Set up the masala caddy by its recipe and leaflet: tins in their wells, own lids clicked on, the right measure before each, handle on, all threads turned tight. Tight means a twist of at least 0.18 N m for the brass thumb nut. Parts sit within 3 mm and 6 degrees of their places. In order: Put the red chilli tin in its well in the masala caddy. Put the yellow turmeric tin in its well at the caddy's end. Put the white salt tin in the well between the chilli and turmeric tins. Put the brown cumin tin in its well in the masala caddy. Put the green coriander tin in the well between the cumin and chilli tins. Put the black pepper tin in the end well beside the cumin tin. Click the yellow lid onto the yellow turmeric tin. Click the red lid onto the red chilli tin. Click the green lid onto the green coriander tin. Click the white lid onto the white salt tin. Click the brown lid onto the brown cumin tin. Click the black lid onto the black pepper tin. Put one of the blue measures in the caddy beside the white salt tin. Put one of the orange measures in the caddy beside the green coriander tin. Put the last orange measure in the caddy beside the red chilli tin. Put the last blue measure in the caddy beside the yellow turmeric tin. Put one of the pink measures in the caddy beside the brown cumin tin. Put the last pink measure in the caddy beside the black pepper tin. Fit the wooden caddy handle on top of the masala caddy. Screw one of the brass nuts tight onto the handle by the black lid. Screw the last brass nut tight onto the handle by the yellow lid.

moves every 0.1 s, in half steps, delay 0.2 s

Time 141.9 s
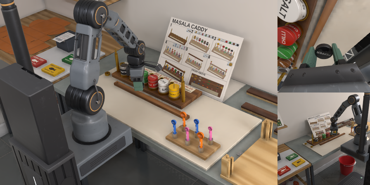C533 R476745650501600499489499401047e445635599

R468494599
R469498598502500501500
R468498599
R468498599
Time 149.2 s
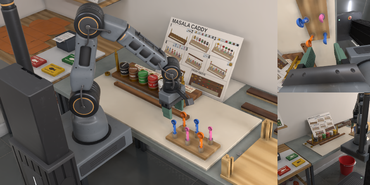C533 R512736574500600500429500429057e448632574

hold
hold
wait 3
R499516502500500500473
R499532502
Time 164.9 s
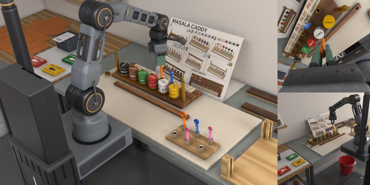C533 R501722656501600499490499400013e451637599

R468516602502568501500
R470526596502564501500
R475542582503556499500
R483552559503540499500
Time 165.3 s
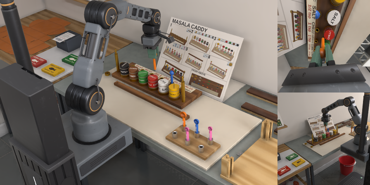C533 R494726678500600499443499418013e453644612

R491552530
R498538510
R501518503
R500504500500500500500
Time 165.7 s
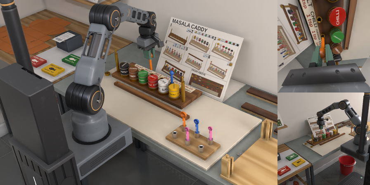C533 R492735687500600500429500429013e455649620

hold
hold
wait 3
R502508501
R503516499
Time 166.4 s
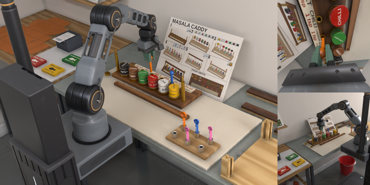C533 R492736687500600500429500429013e455650620

R503518499
R500516500
R500522500
R500530500
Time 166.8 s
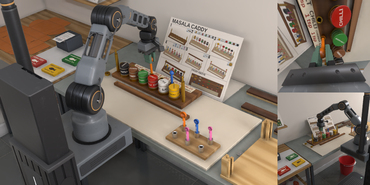C533 R492740687500600500429500429013e456651621

R500526500
R500518500
hold
hold
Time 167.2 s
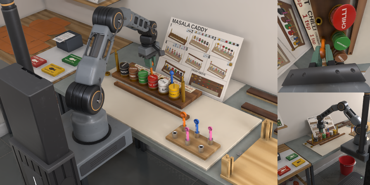C533 R492745687500600500429500429013e457653623

R500502500500500500517
hold
hold
hold
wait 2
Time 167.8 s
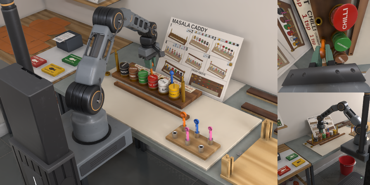C533 R492745687501600500429500429026e457653623

hold
hold
hold
R500472500
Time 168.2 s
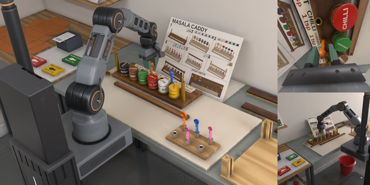C533 R492745687501600500429500429030e457653623

R502448494
R511446464
R521458432
R527476409
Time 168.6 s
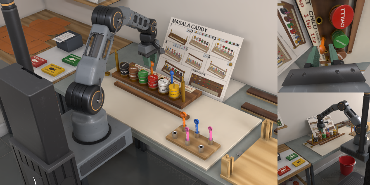C533 R493738685501600500430500429030e455648618

R530492401
R531500400
R529500398
R530500397
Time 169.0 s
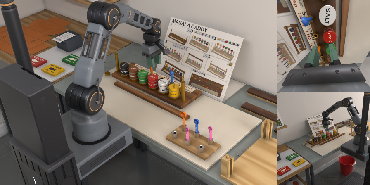C533 R499734662500600500429501429030e454640605

R531500400
R530500397
R530500397
R530500397
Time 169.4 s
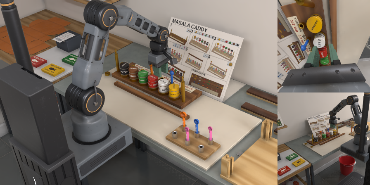C533 R505734643500600501429500429030e453636594

R531500400
R532500398
R530500397
R530500397
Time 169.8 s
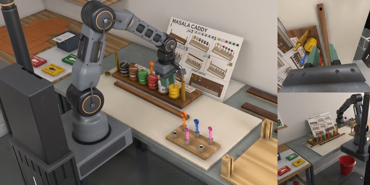C533 R512734620500600501429500429030e452634585

R530500397
R531498400
R530500404497500498500
R523510431
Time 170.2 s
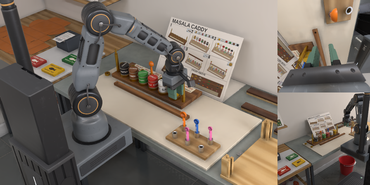C533 R518734597500600501429500429030e453633579

R514518459
R508512481
R502504494
hold
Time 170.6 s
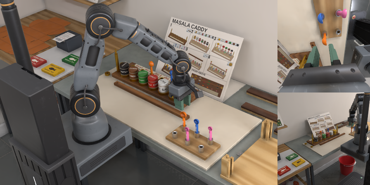C533 R522736584500600500429500429030e456634577

hold
hold
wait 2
R503514499
R503530499
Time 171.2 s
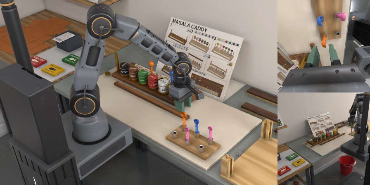C533 R522736584501600500429500429030e456634577

R502538501
R500534500
R500528500
R500522500
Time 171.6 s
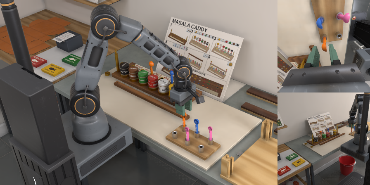C533 R522742584501600500429500429030e460636577

R500512500
hold
hold
R500500500500502500470
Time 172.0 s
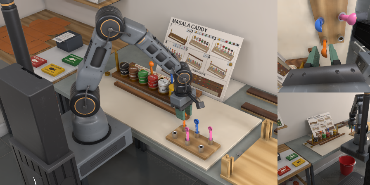C533 R523746584501600500429500429030e462637578

hold
hold
hold
hold
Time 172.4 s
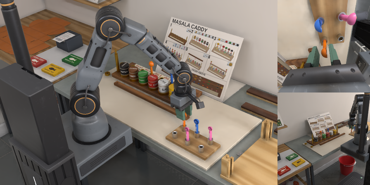C533 R523746584501600500429500430022e463637578

hold
hold
hold
R500496500
R500478500
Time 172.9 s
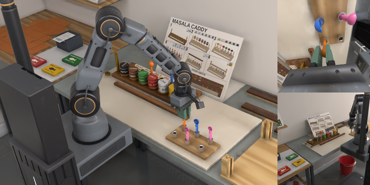C533 R522746584501600500429500430013e463637578

R499460502500498500500
R498450506500494500500
R497448515500486500500
R492456536500464500500
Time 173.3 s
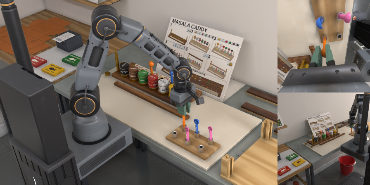C533 R522737585501600500431500427013e457635577

R487466557499444502500
R488476560499434502500
R490480554500432500500
R491484552502432501500
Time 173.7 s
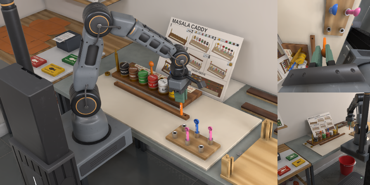C533 R520730596501600499468499405013e452633579

R490486554500432500500
R488490555500432500500
R487492557500432500500
R488494562500434500500
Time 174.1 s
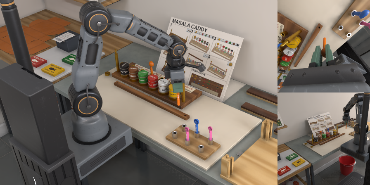C533 R517727608501600500521499402013e450633582

R488494570500434500500
R485496575500432500500
R484496579500432500500
R481498587500432500500
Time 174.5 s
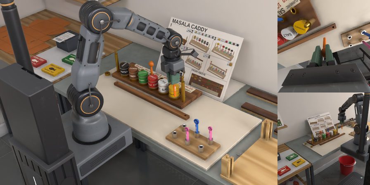C533 R514726624501600499567499426013e451633586

R482498590500432500500
R482500585502432501500
R484500579502432501500
R486502573500434500500
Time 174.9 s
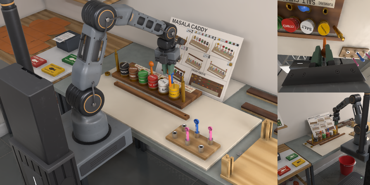C533 R510726643501600500595499470013e453636594

R485502570500434500500
R487500569500432500500
R487500569500432500500
R487502569500432500500
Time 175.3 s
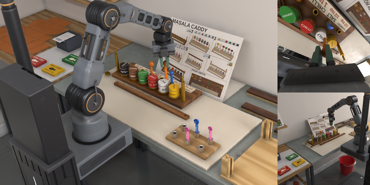C533 R508726657500600499599500515013e456639602

R488508562500436500500
R490520554502442501500
R490534546503450499500
R494542530501472498500
